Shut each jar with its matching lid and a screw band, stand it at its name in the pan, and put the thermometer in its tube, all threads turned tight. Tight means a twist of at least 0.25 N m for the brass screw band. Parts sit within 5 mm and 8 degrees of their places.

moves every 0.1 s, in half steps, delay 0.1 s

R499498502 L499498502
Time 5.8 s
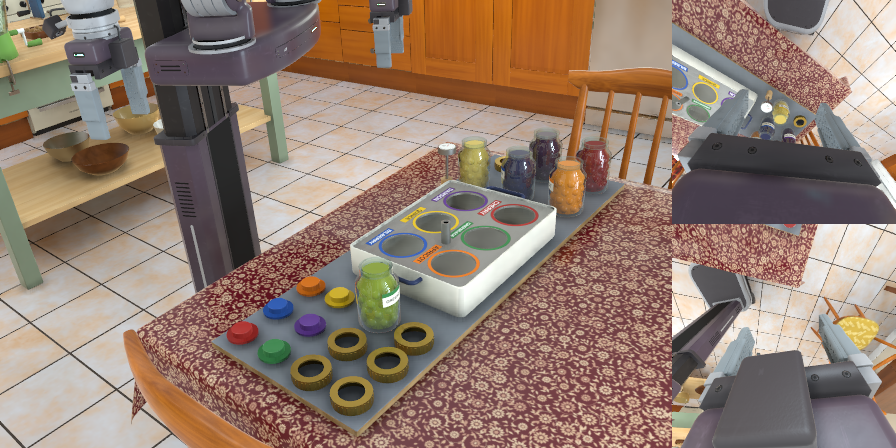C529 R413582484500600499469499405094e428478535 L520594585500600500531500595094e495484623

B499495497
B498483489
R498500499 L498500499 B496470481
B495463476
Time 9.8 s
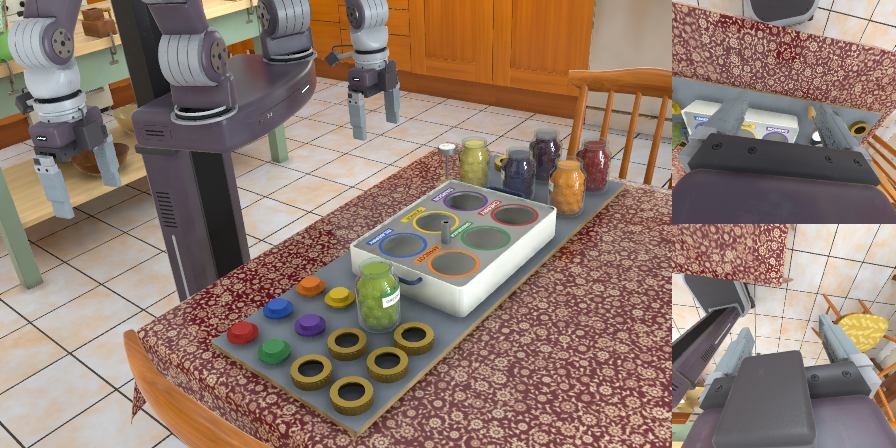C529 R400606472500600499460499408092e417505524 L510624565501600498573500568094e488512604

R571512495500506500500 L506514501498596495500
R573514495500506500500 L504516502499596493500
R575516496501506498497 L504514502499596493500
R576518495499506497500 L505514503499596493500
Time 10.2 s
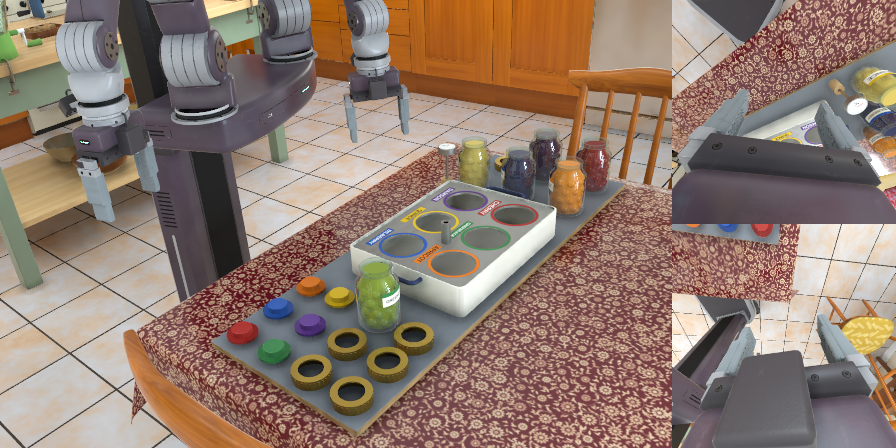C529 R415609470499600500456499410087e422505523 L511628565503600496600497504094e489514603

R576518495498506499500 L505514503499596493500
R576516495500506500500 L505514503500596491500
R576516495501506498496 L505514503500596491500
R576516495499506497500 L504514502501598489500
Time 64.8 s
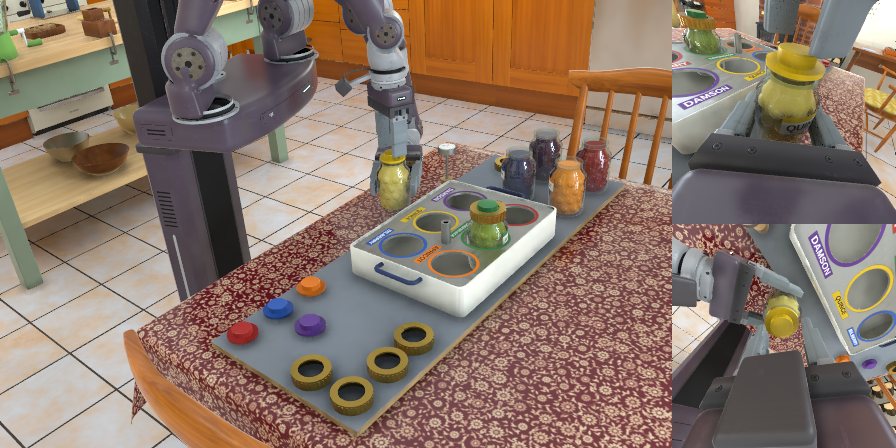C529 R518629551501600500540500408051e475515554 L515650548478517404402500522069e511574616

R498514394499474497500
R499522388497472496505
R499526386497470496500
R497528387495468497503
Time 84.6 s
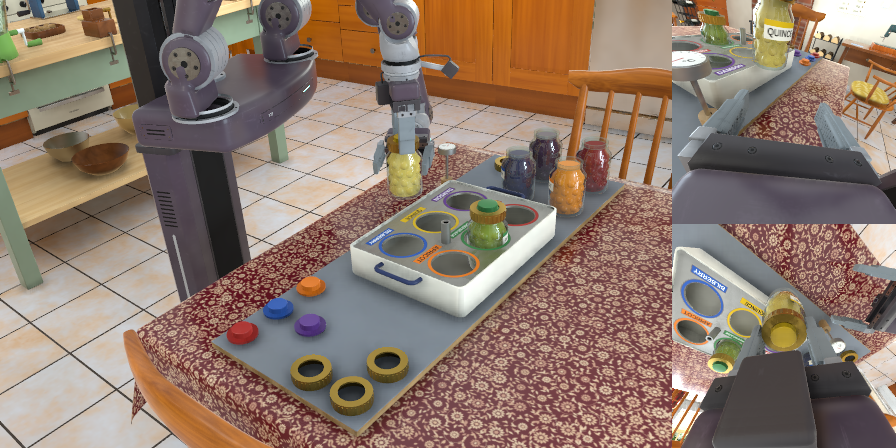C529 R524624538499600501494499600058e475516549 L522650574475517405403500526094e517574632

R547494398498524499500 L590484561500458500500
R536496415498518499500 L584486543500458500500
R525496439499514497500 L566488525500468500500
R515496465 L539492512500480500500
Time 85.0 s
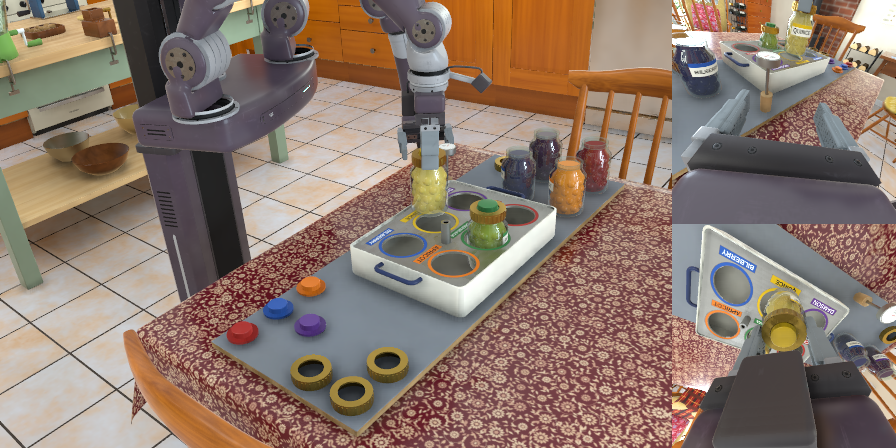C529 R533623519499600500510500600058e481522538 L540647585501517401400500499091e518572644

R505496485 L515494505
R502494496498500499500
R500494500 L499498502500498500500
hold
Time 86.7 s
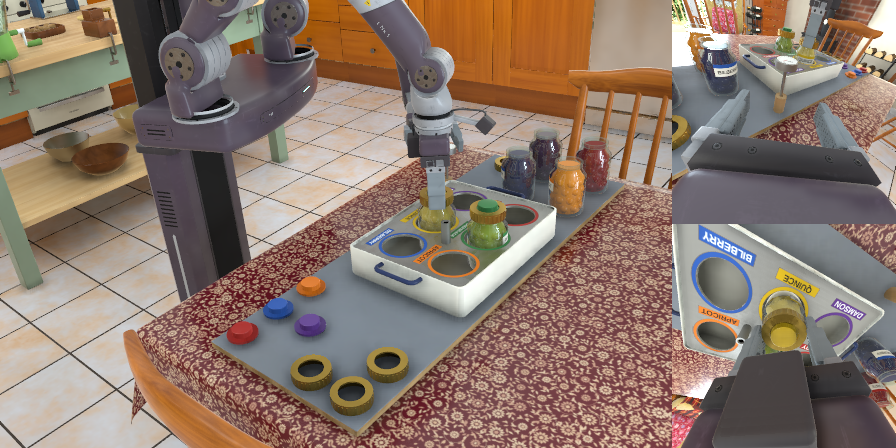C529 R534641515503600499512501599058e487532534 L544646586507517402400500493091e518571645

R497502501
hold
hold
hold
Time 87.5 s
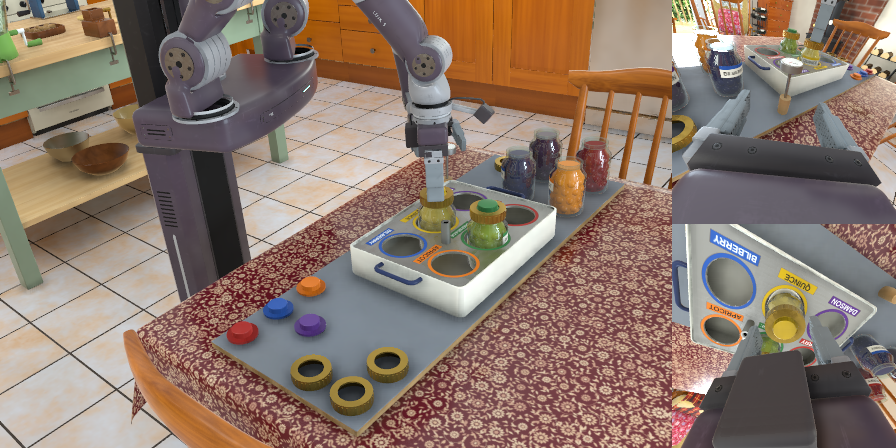C529 R533634514503600499510501599069e485529534 L546646586512517402401500488088e518571644

R418490454499462502500 L533494492500480500500
R410510447499458502495 L537494489500480500500
R407522448501458503500 L539494488500480500500
R407528448500460504497 L539494488500482500500
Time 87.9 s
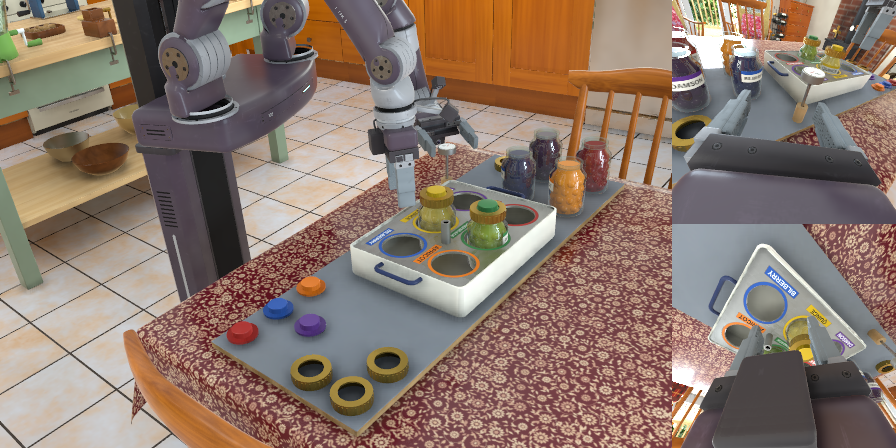C529 R516633504503600499482502598064e476523530 L554645584525517405403500474088e517570642

R405530448498460504500 L539494488500482500500
R405528448499460502500 L538494485500480500500
R405528449499462502500 L537494483501478498500
R405530449499464502495 L536494480501478498500
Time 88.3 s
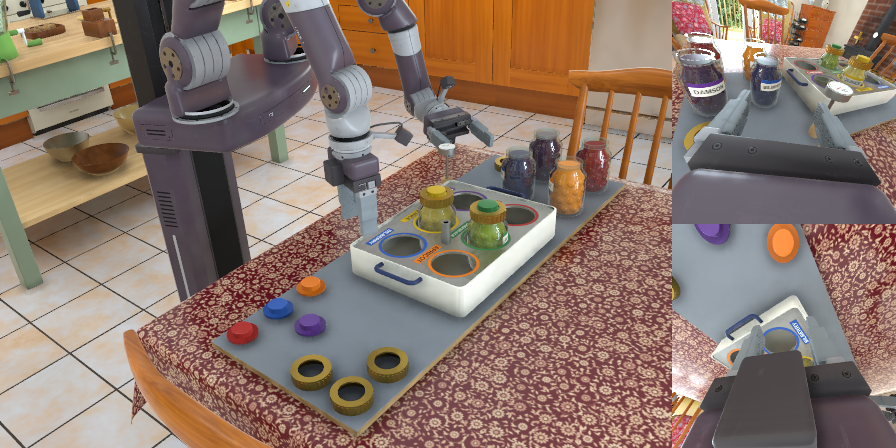C529 R496639493502600499455502589061e468523521 L562644580538517409408500461088e517570638

R407530448499466502500 L532496480500480500500
R407530448501466503497 L527496480500482500500
R407528448501466503500 L522496482500488500500
R409526449499468502500 L516498485500492500500
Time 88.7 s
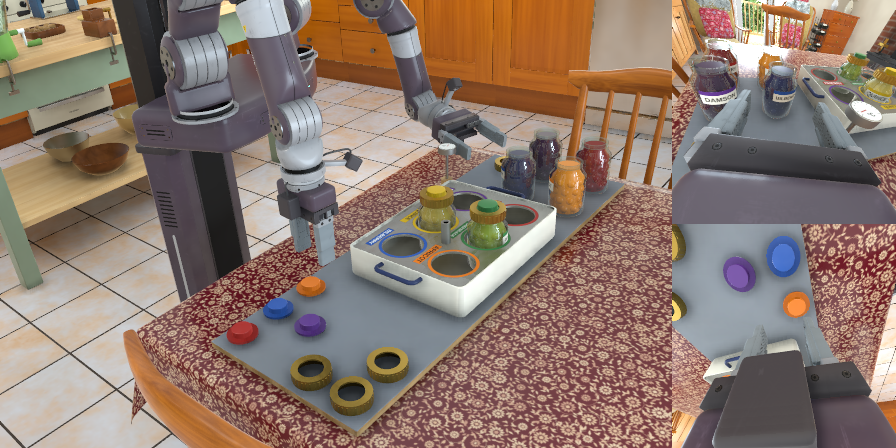C529 R477646482501600500434501575053e459526511 L569644576550517415414500449088e516570633

R426522460499474502500 L510498489
R447516472499480502500 L505498494
R469508485499488502500 L504498497500498500500
R485502495
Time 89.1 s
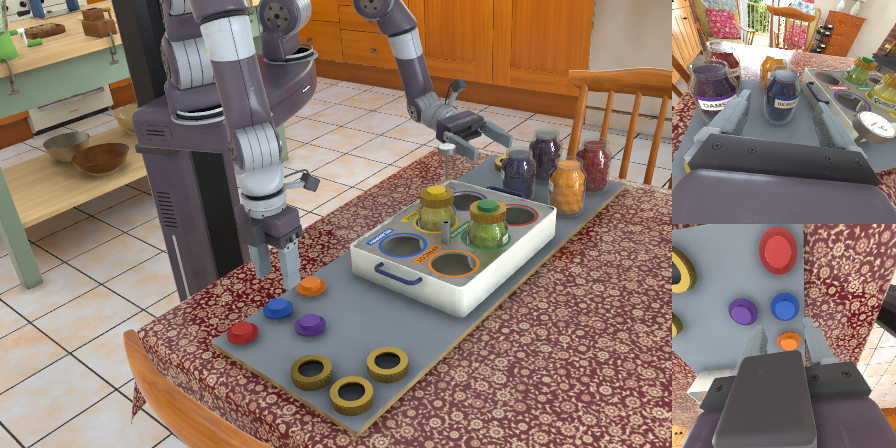C529 R463650474501600501422500562053e451530503 L571644573552517416415500447088e516570630

hold
hold
hold
hold
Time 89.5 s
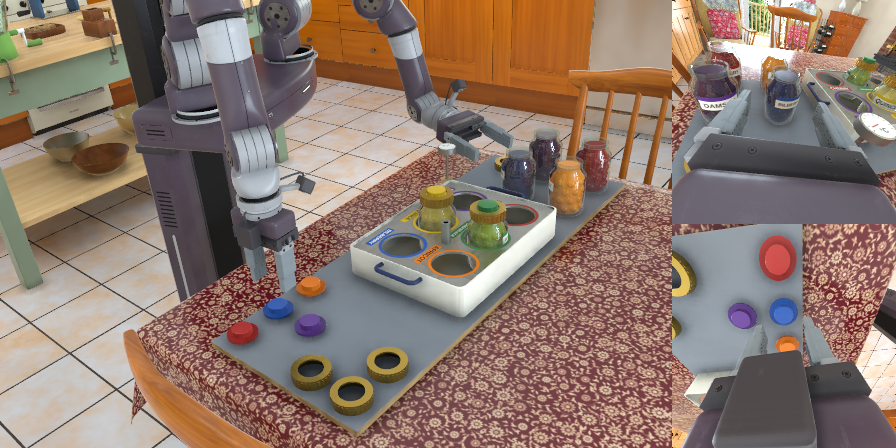C529 R462651474500600500421500561053e450530503 L571644573553517417416500447088e516570630

hold
R501498503
hold
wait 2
R500516500 L512522479
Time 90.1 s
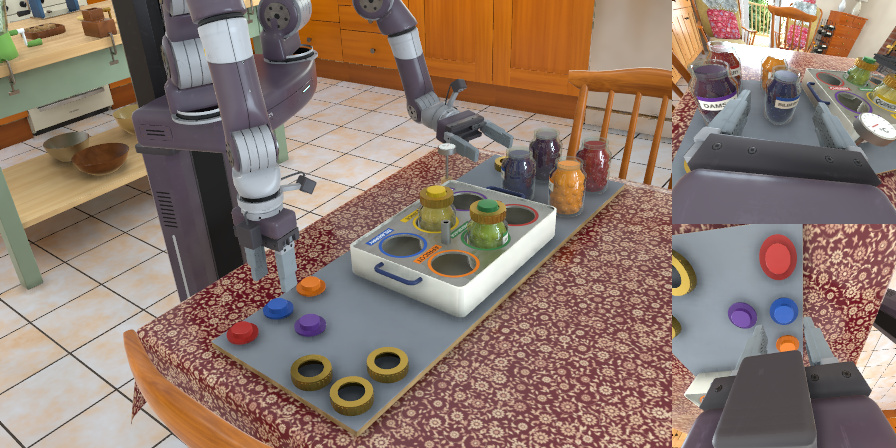C529 R462651474500600500421500561053e450530503 L571644573553517417416500447088e516570630

R500536500500498500500 L527544458502500501500
R500544500 L537550442
R500540500 L541540438
R497532501 L536524444
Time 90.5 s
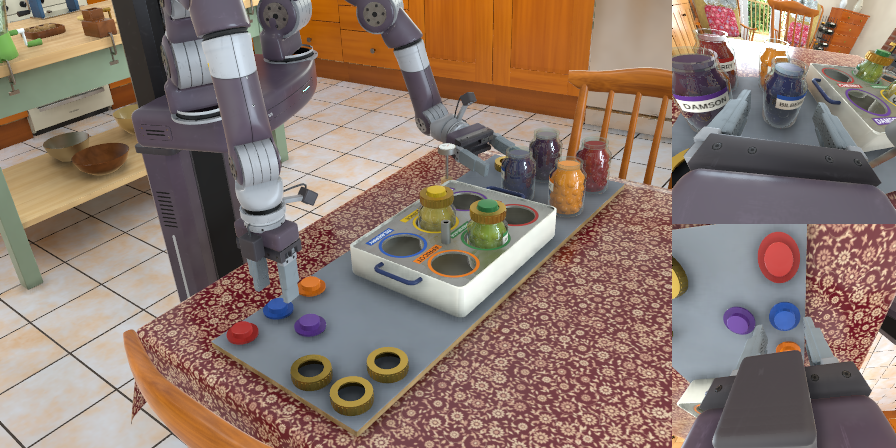C529 R462657474500600500421500561053e452535500 L577651565552518417415500447088e519578625

R496524503 L528510456
R498512504 L515502474
R499502502 L507500490
R499498502
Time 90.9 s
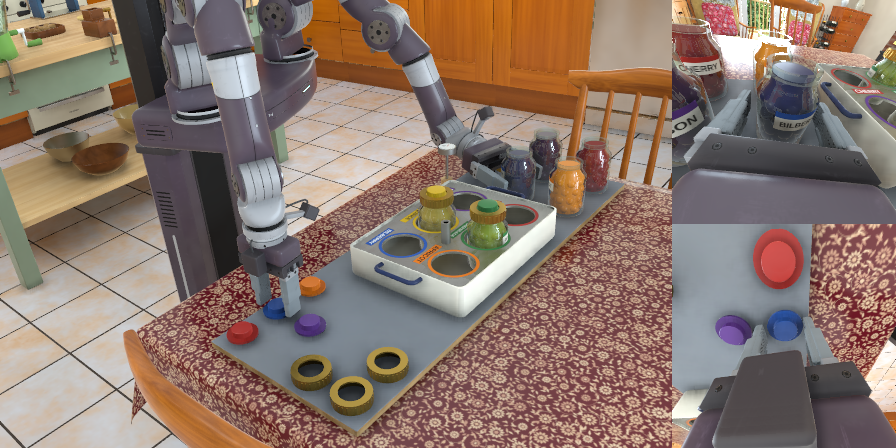C529 R462663474500600500421500561053e452540497 L583655555553518417415500447088e520585619

hold
R499498502498500499466 L499498502500500500470
hold
hold
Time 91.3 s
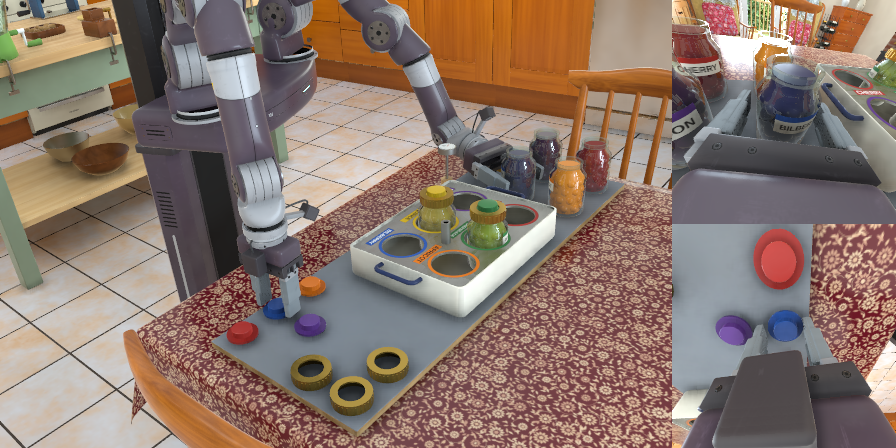C529 R462663473500600500421500561038e452540497 L583655555553518417416500447079e520585619

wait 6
L500498504
hold
hold
R506474512500492500500 L491482518
R513450524500480500500 L479468534
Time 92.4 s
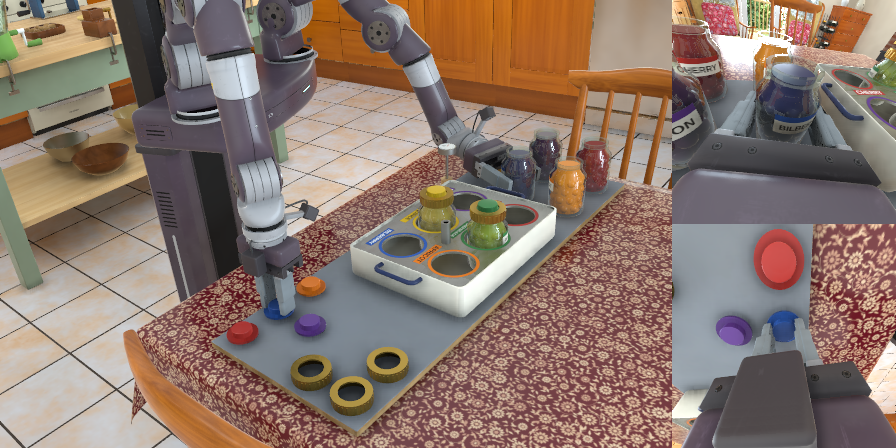C529 R462663474500600500420500560031e452540498 L583655555552518417415500447069e520585619

R528442547500456500500 L465466554498502499500
R543450567500434500500 L449478569498506499500
R551454578502422501500 L435488571498514499500
R555458584502414501500 L423492563498524499500
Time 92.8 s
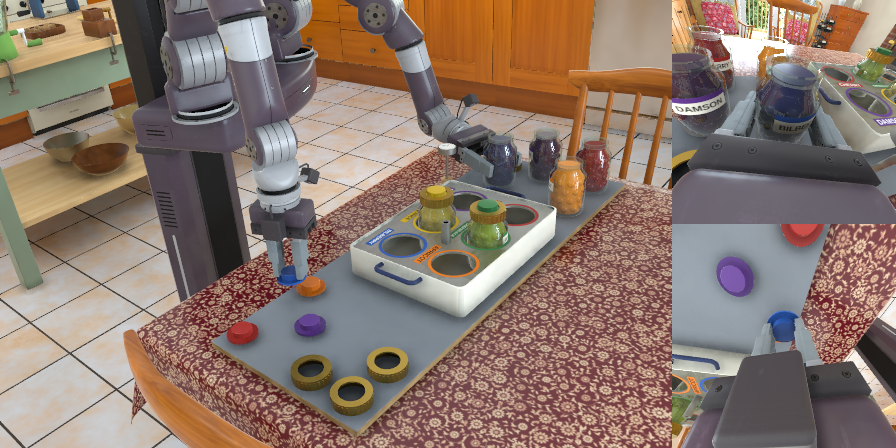C529 R470651484500600499404500527031e455530506 L574650567550519416414500449069e518577625

R557458585503410499500 L414494554498534499500
R556458587503408499500 L408494549498542499500
R556458587503406499500 L400494541496548498500
R556460587503404499500 L397494530498550499500
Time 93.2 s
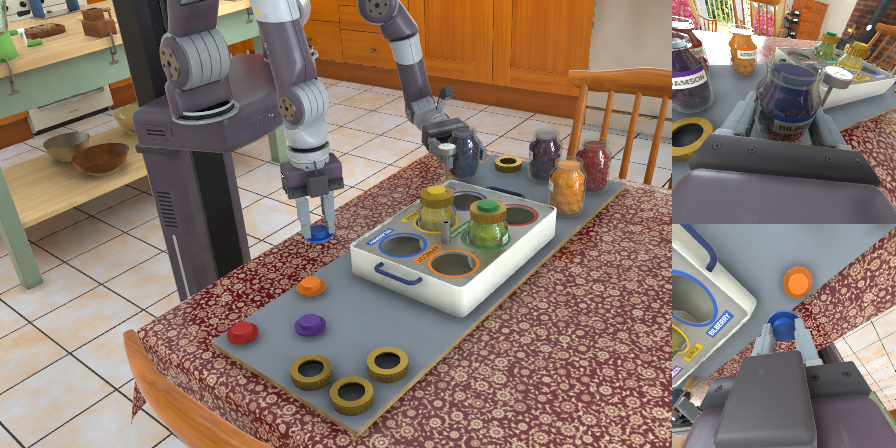C529 R482643502500600499407499463031e462521521 L556650579527519406404500472069e518574636

R557460585503404499500 L395494507498550499500
R557460585503406499500 L395494483498550499500
R557460585502406501500 L406496456497544501500
R559460584502408501500 L422496436500534500500
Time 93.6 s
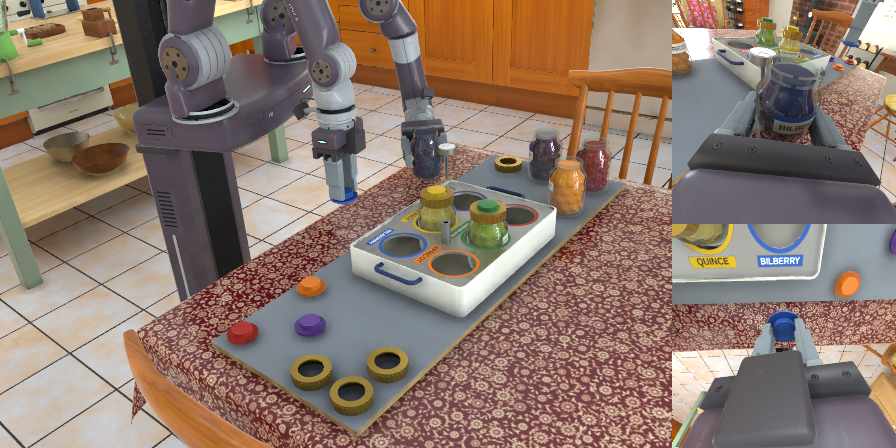C529 R494634520500600499453499412031e465515535 L534650578493518402400500507069e518573640

R560464587503414499500 L437496423500524500500
R560470587503422499500 L447496417498514499500
R559476589503432499500 L454496416
R560482587503442499500 L460496418500498500500
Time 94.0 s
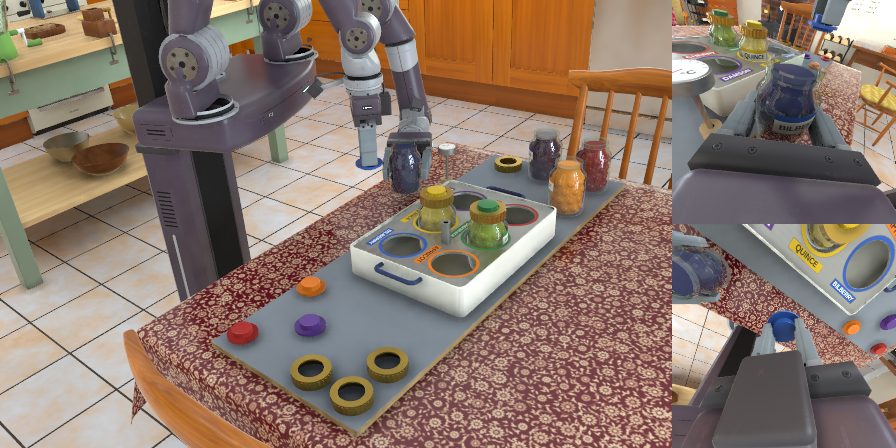C529 R507627539500600498512498401031e467512547 L522650562478518404402500522069e516574627

R549490573503458499500 L467496435500498500500
R535494552503474499500 L475496455
R519498529503488499500 L485496475498502499500
R509498513 L492494489
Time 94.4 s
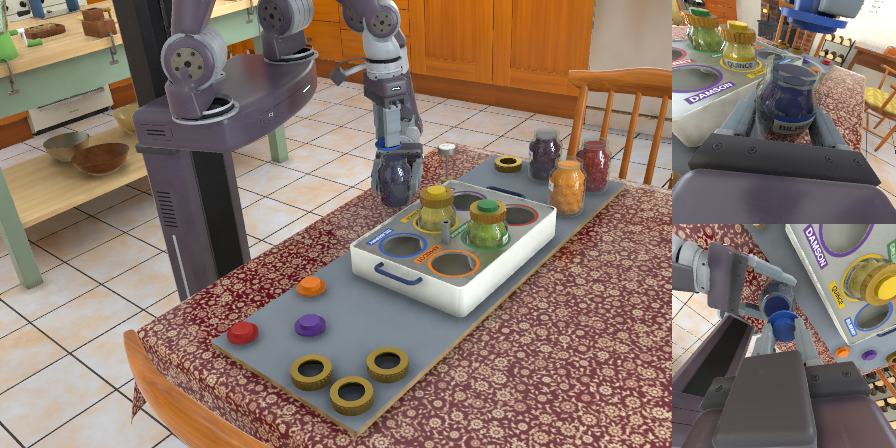C529 R517625552500600499538499407031e471514554 L516650549479518404402500521069e511574617

hold
R499498502500500500500 L498496499
hold
hold
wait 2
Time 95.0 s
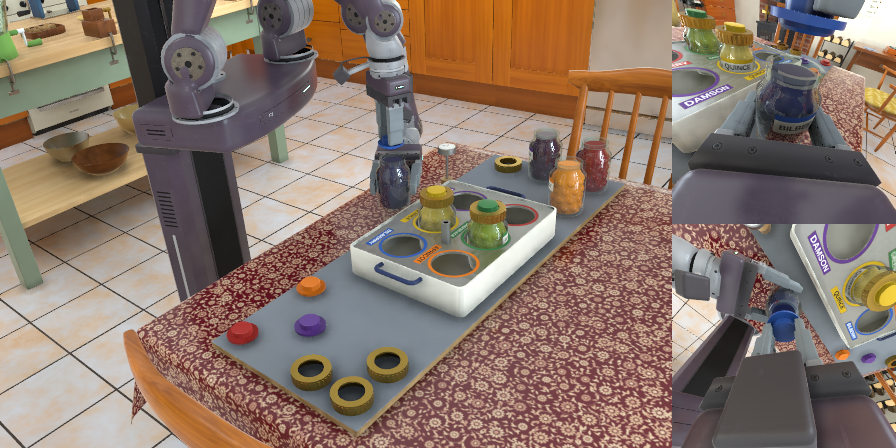C529 R517625553500600500539500408031e472514555 L515650548479518404402500522069e510574616

hold
L497496501
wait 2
R497518501
R497536501500498500500
R499534502 L498498499
R499524502
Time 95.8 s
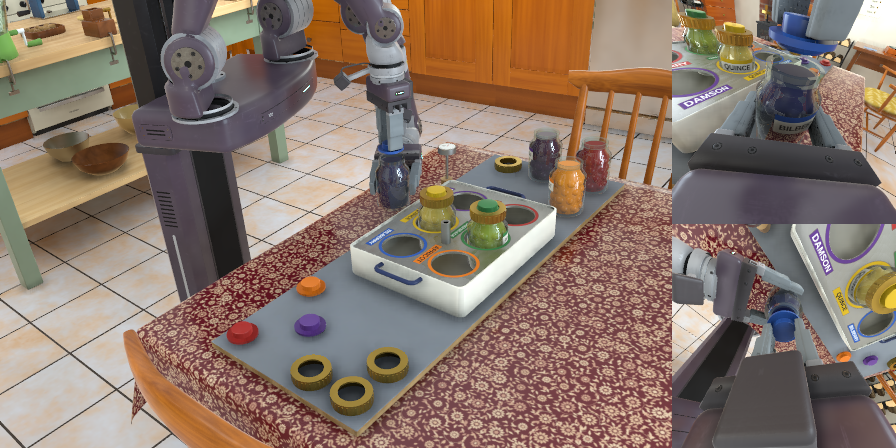C529 R517629553500600500539500408031e474516555 L515650548479518404402500522069e510574616

R497512501
R497506501500500500517
R497500501
hold
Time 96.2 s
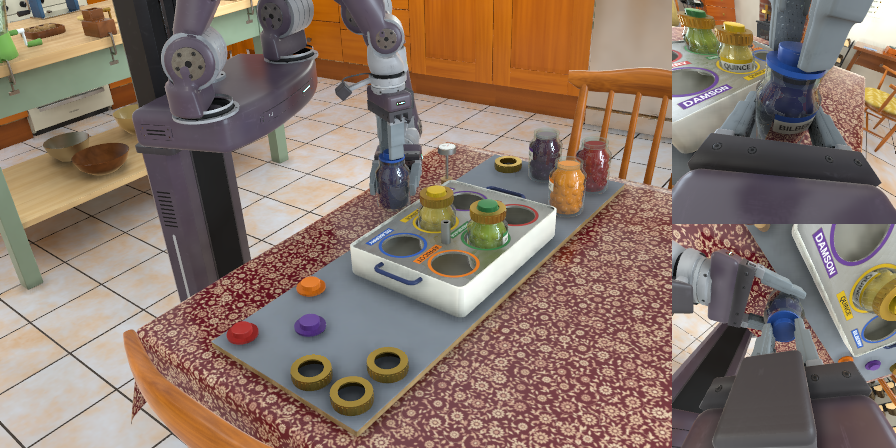C529 R517633553500600500539500408039e476518555 L515650548478518404402500522069e510574616

hold
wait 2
R495470496
R492448485499498497503
R481460453499490497500
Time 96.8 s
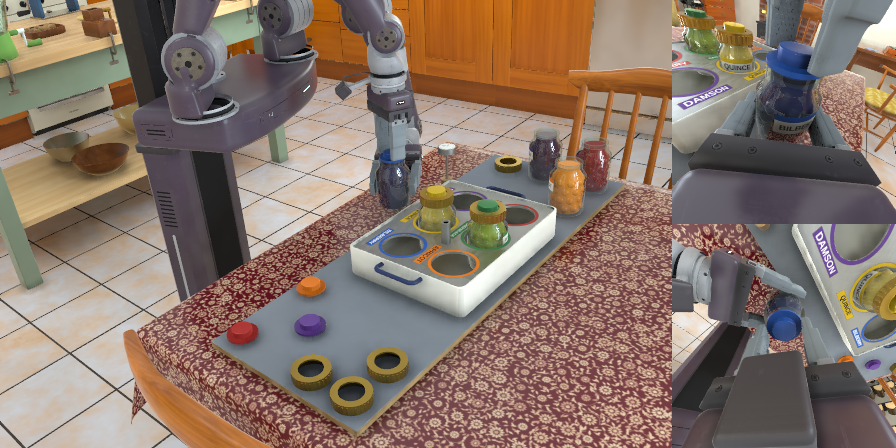C529 R517631553500600500539500408048e475517555 L515650548478518404402500522069e510574616

R469488421500482500500
R466508401499480502500
R466518397499480502504
R465524394500478500500
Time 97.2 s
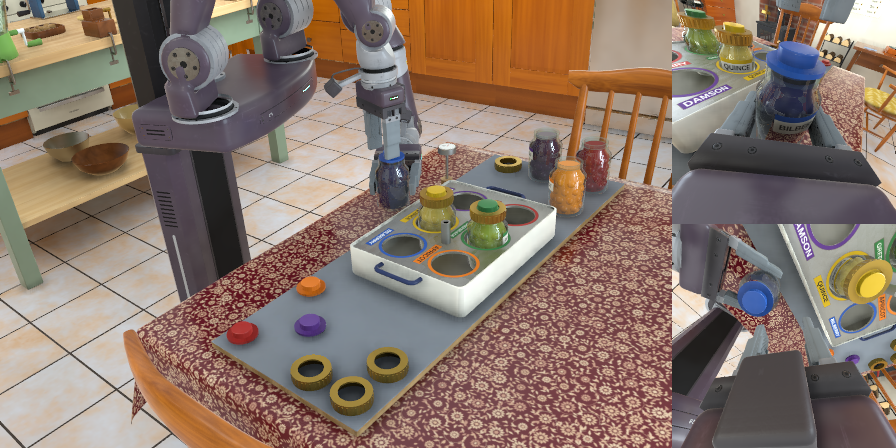C529 R512627538501600500549500413051e470514548 L515650548479518404402500522069e510574616

R463524393498478499500
R462524395497478501500
R462524395497476501505
R463524393498476499500
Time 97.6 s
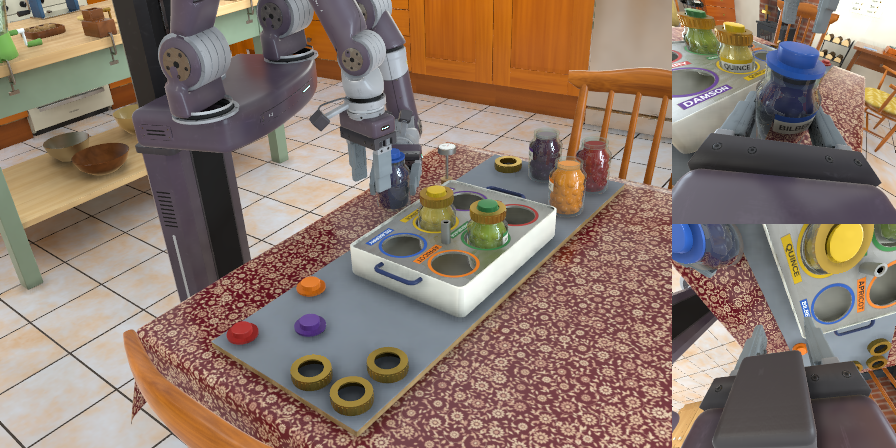C529 R505632515501600501562500422055e469517535 L515650548479518404402500522069e510574616

R463524393498474499500
R463524393497472501500
R465524394497472501504
R465524394497470501500
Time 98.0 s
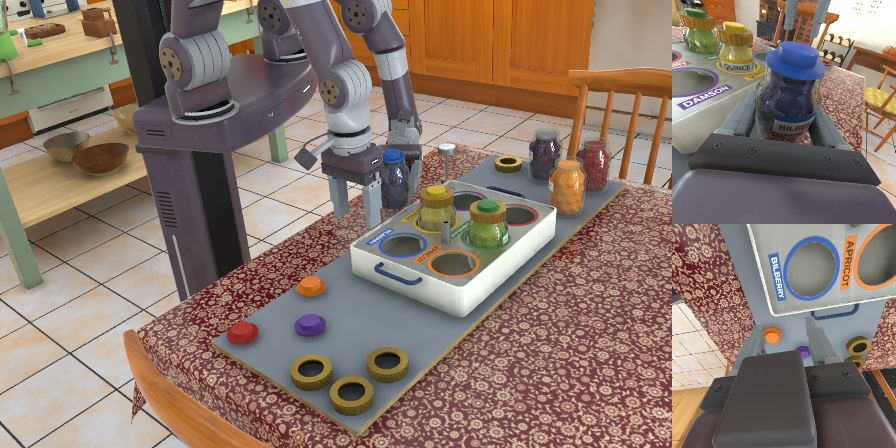C529 R497637492501600501576500435060e467522520 L515650548479518404402500522069e510574616

R464524391497468501500
R463524393498466499500
R465524394498466499505
R463524393497464501500
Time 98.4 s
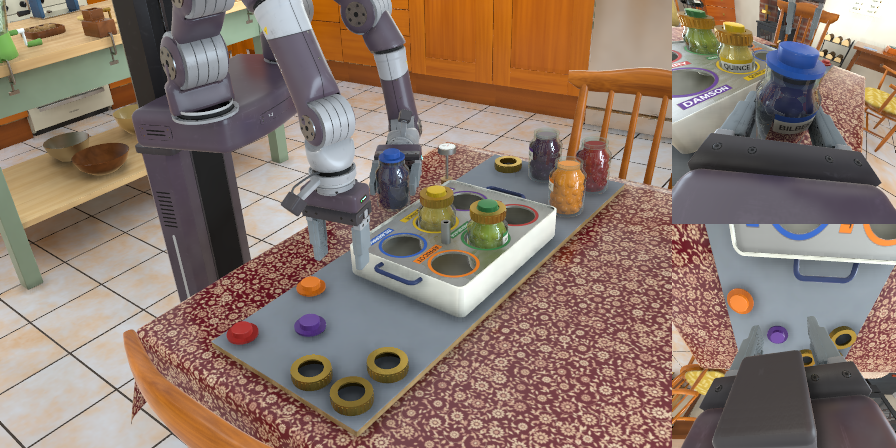C529 R490643470501600501589500454064e463531506 L515650548479518404402500522069e510574616

R464524391496462500500
R465524394496460498500
R467522399498460499503
R471518417497466501500
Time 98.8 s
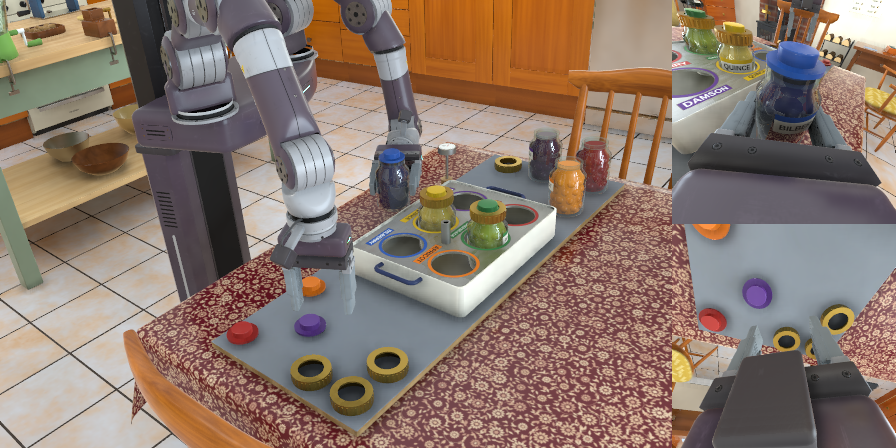C529 R482648447501600501598499480069e459543494 L515650548479518404402500522069e510574616

R479514439497476501500
R488506465498486499500
R495502487498494499500
R499500497
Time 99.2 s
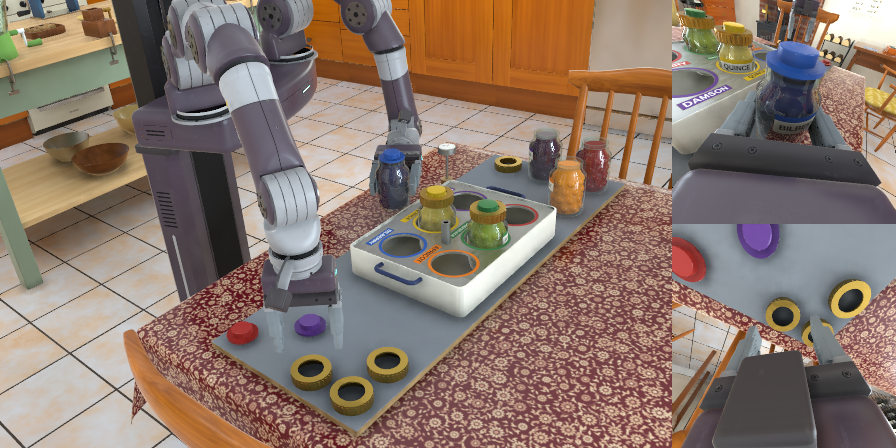C529 R477652433500600501600500499072e456554487 L515650548479518404402500522069e510574616

hold
hold
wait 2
R498496504
hold
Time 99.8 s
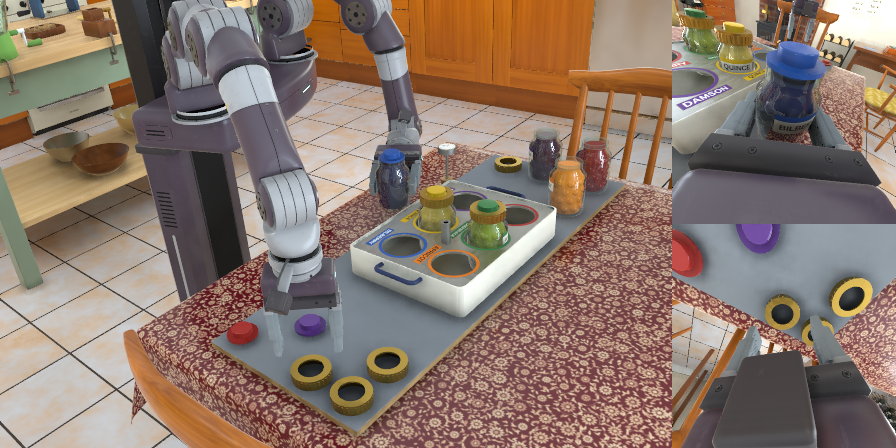C529 R477652432500600500600500499072e456555486 L515650548478518404402500522069e510574616

R500496504
hold
hold
hold
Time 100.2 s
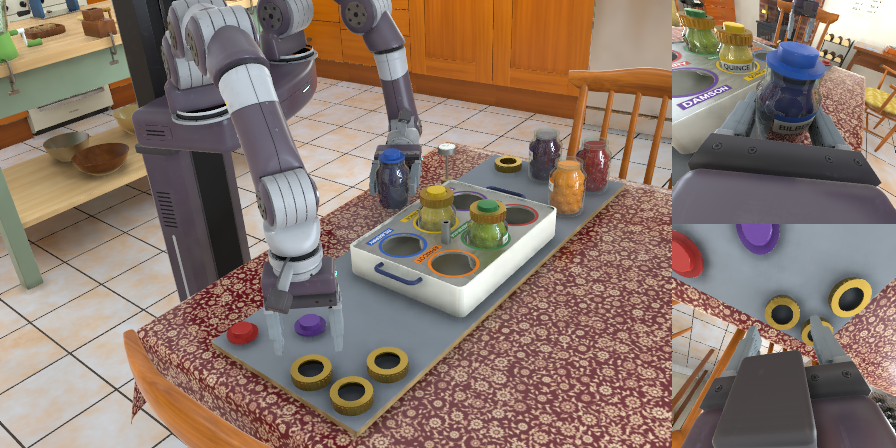C529 R478652433500600500600500499072e456554487 L515650548479518404402500522069e510574616

R496518505
R495538506
R497548505500498500500
R498544504
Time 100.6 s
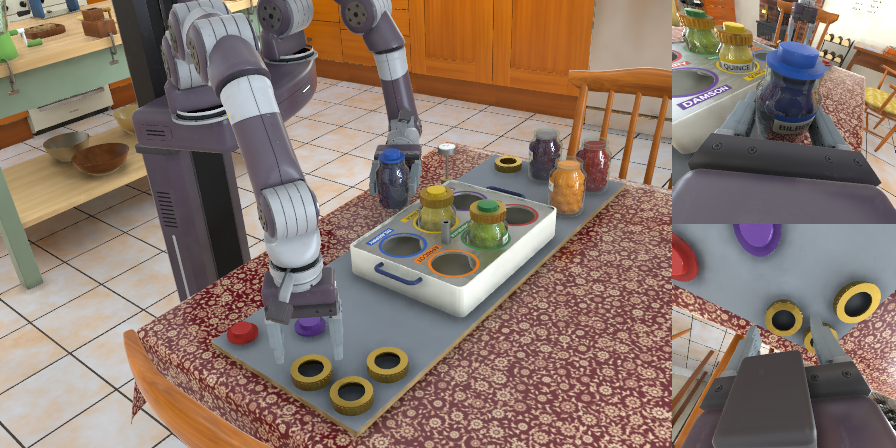C529 R477657433500600500600500499072e456557486 L515650548479518404402500522069e510574616

R498534504
R498524504
R499512502
R498504504
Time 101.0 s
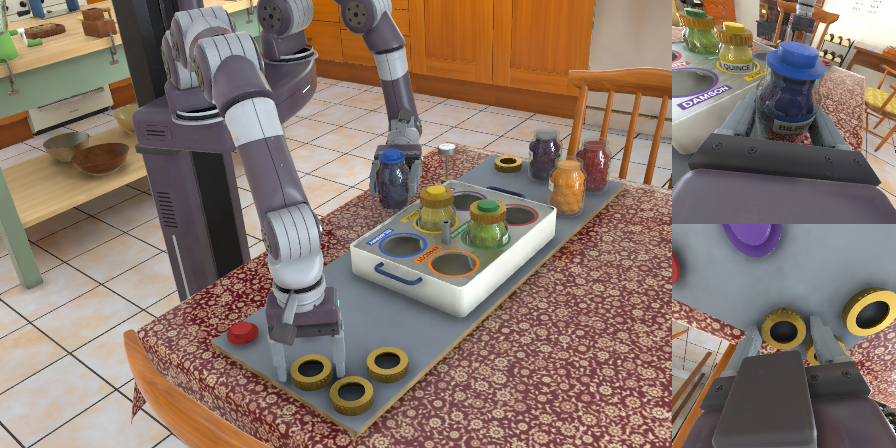C529 R477665434500600500600500500072e457563485 L515650548479518404402500522069e510574616

R499498502
hold
R499496502498500499476
hold
hold
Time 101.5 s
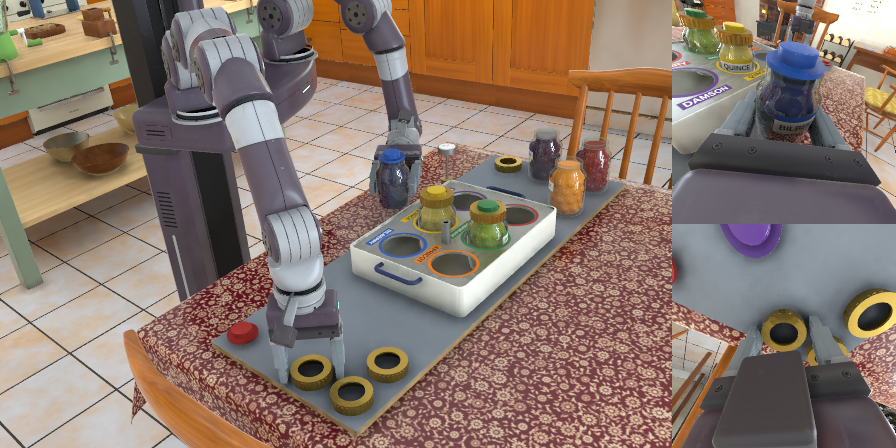C529 R477665433500600500600500500058e457564485 L515650548478518404402500522069e510574616

hold
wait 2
R503474512
R507452528500496500500
R515446556500490500500
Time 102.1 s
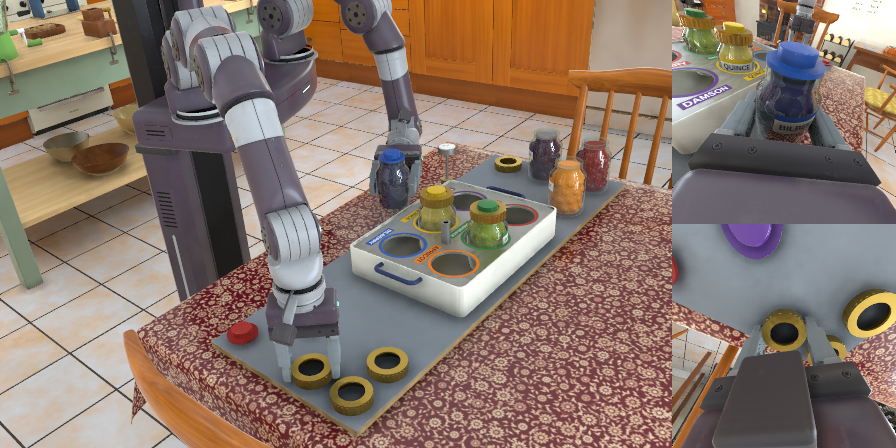C529 R477664434501600499600499500058e457562485 L515650548478518404402500522069e510574616

R523456580502484501500
R528462594502482501500
R530466599502480501500
R530466603502478501500
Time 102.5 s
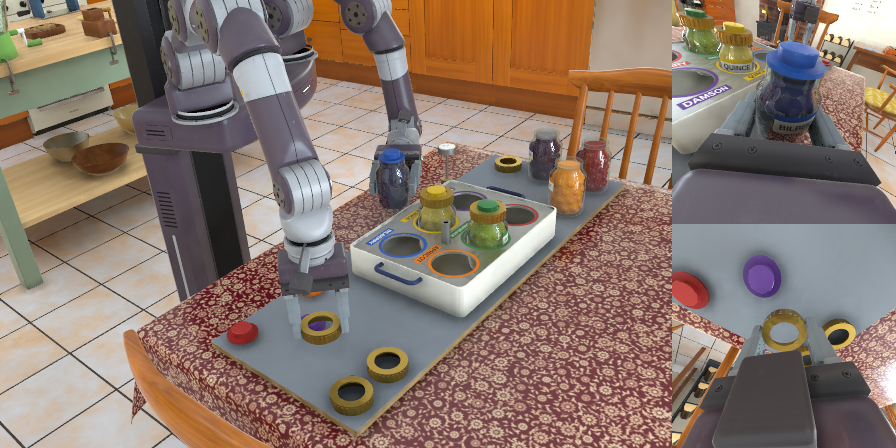C529 R482654448500600499600500510058e460546493 L515650548478518404402500522069e510574616

R530466603502476501500
R530466603502474501500
R532466604503472499500
R532468604503472499500
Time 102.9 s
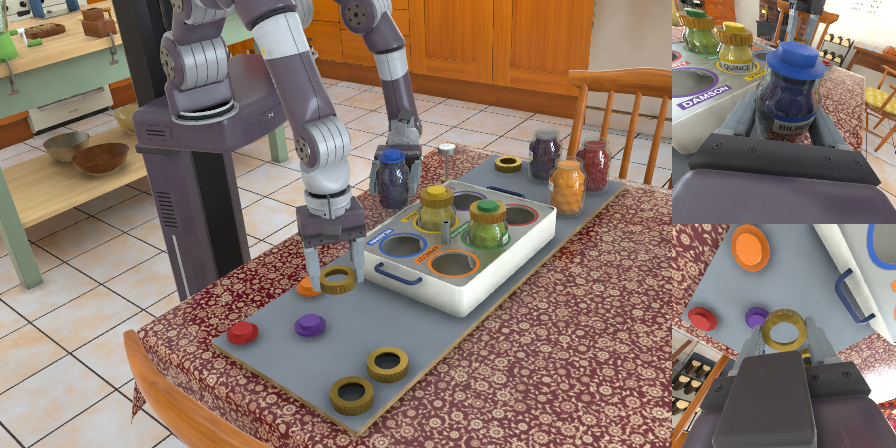C529 R489647469500600499596500527058e464534505 L515650548478518404402500522069e510574616

R531468602502470501500
R530468603502468501500
R531466602503468499500
R531466602503466499500
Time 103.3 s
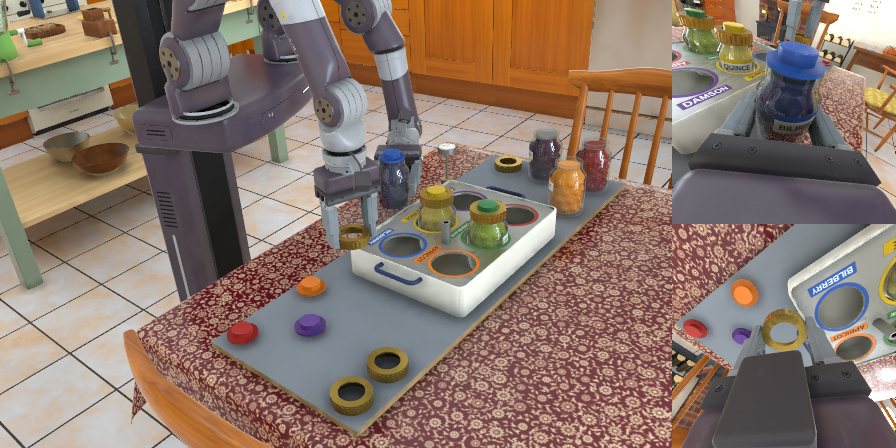C529 R497640493500600499587501550058e468523522 L515650548478518404402500522069e510574616

R531466602502464501500
R531468602502464501500
R533468602502464501500
R533466602503462499500
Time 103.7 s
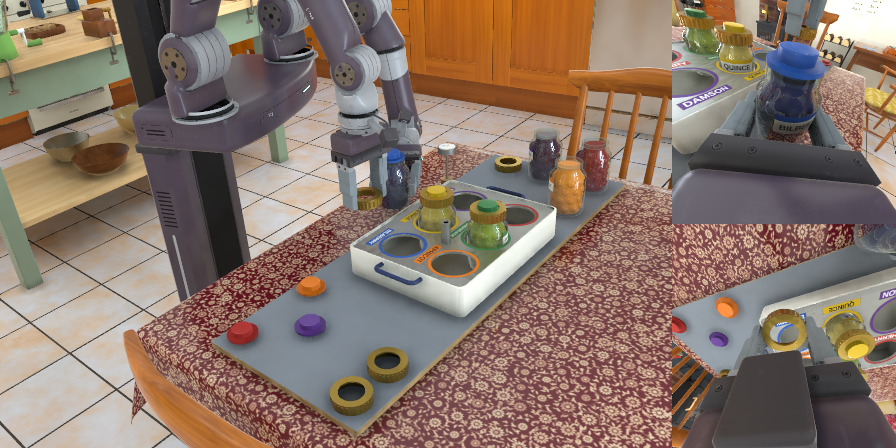C529 R503634512500600499574501568058e469518533 L515650548478518404402500522069e510574616

R531466602503460499500
R531468602503460499500
R533472602502462501500
R533484602502462501500 L499496502
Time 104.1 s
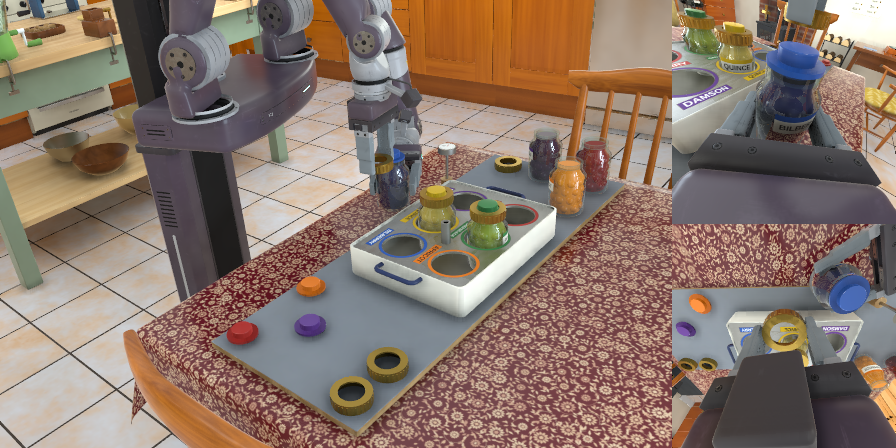C529 R510627533500600499552501586058e469514545 L515650548478518404402500522069e510574616

R531496597503464499500
R521518568503474499500
R510532534
R505526513503496499500
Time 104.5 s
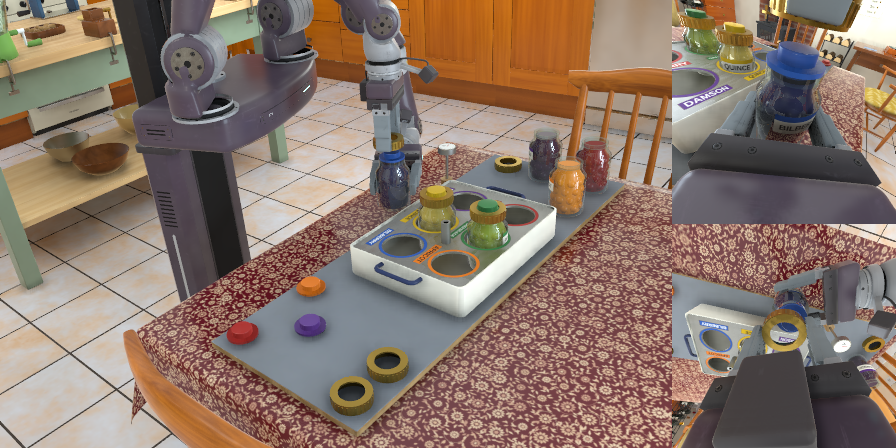C529 R516627552500600499530501596058e472515554 L515650548479518404402500522069e510574616

R500512504
hold
hold
hold
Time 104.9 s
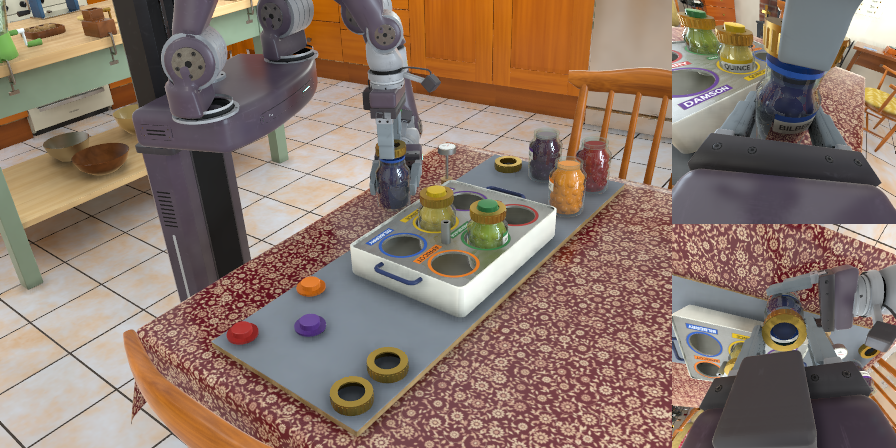C529 R517631553500600500528500596058e475517555 L515650548478518404402500522069e510574616

hold
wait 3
R497500501
hold
hold
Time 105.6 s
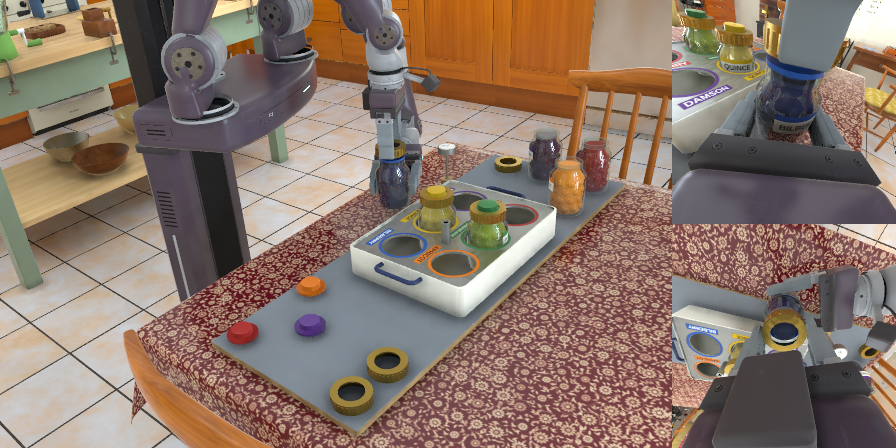C529 R517631553500600500528500596058e475517555 L515650548478518404402500522069e510574616

R498498499
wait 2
R500504500
R503510499
R503512499
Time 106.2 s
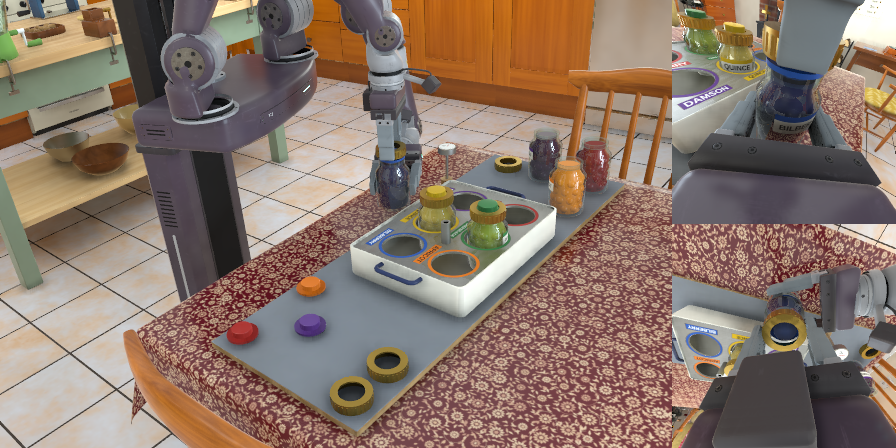C529 R517632553500600500528500596058e475518555 L515650548479518404402500522069e510574616

R500510500498498499500
R497506501
hold
hold
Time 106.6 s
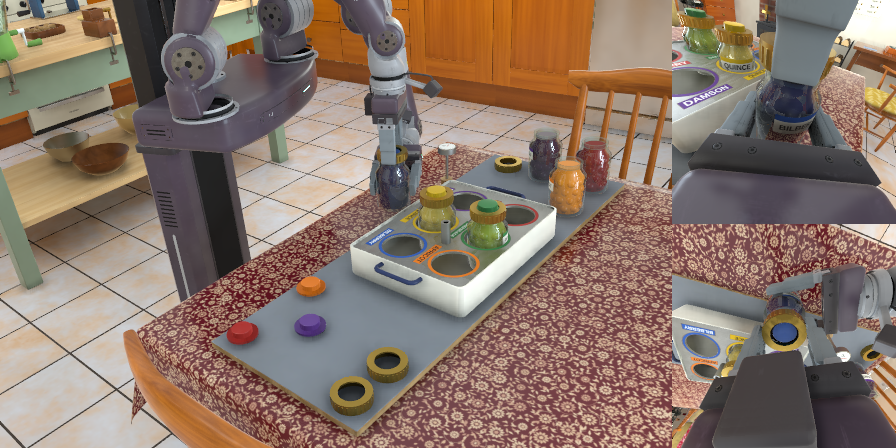C529 R518634553500600500527500596058e477519555 L515650548478518404402500522069e510574616

R497488501
R497478501500502500500
R497480501
R497488501500500500500
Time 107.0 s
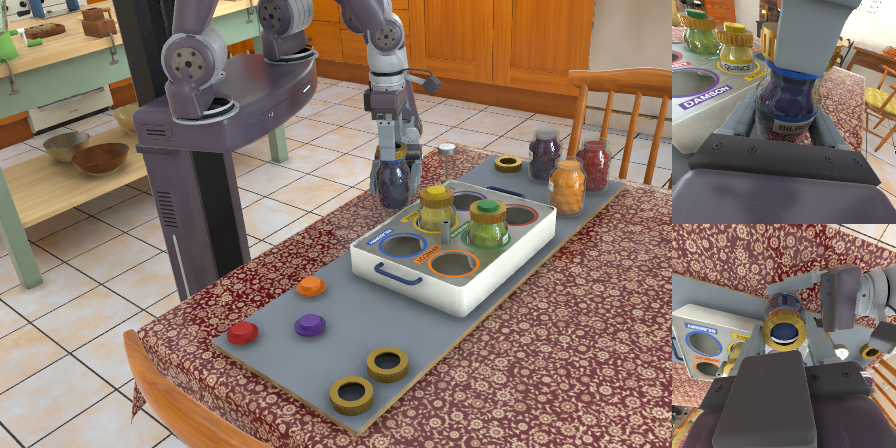C529 R517631553500600500528500596058e475517555 L515650548478518404402500522069e510574616

hold
hold
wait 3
R499506502
R499514502
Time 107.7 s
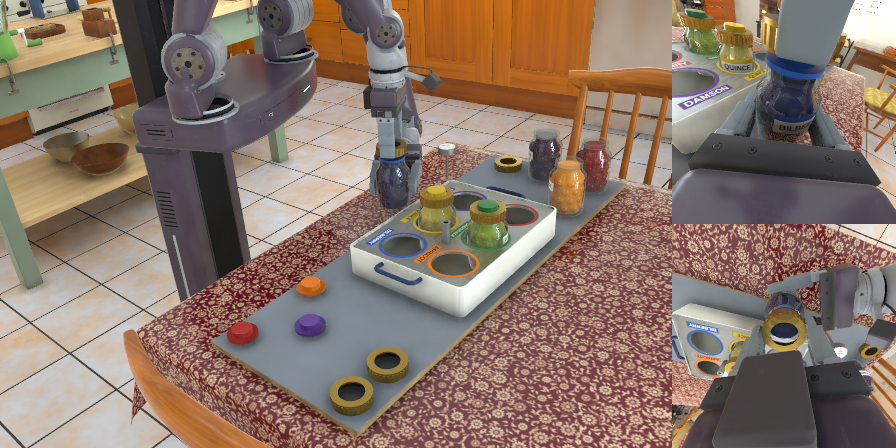C529 R517630553500600500528500596058e475517555 L515650548478518404402500522069e510574616

R499516502
R499512502
R499508502
hold
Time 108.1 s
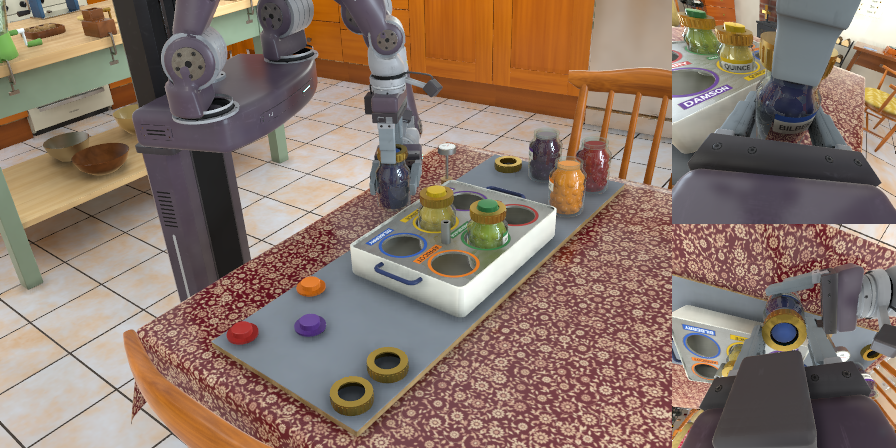C529 R518634553500600500528500596058e477519555 L515650548479518404402500522069e510574616

hold
hold
R498488499
R497478501
